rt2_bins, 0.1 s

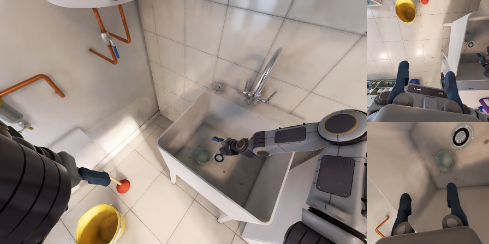R 389 -375 835, 59 3 -81, -81 -4 -59, 72. L 359 80 1218, 0 0 -100, 0 -100 0, 72. Base. Camera 220 -42 1488, 49 -33 -81, -57 -82 0

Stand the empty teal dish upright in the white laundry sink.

0 128 128 128 128 128 128 1 128 128 128 128 128 128 0 128 128 128
